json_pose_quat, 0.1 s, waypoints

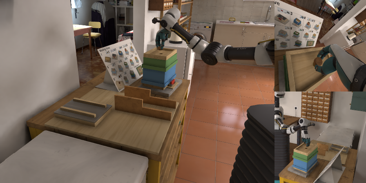R 393 -753 276, 0 1 -100, 23 -97 -1, 29, tips 16 25 125, 24 69 126, 7 69 125, -10 43 56, -22 42 51. Base. Camera 661 567 572, -8 -90 -42, -100 9 1
{"arm": {"position": [0.393, -0.753, 0.276], "rotation": [0.004, -0.993, -0.118, -0.001], "gripper": 0.029, "thumb": [0.016, 0.025, 0.125], "index": [0.024, 0.069, 0.126], "middle": [0.007, 0.069, 0.125], "ring": [-0.010, 0.043, 0.056], "little": [-0.022, 0.042, 0.051]}, "base": [0.000, 0.000, 0.000]}

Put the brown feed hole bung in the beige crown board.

{"arm": {"position": [0.393, -0.754, 0.275], "rotation": [0.002, -0.993, -0.115, 0.000], "gripper": 0.015, "thumb": [0.016, 0.043, 0.120], "index": [0.023, 0.060, 0.123], "middle": [0.006, 0.060, 0.123], "little": [-0.021, 0.040, 0.052]}}
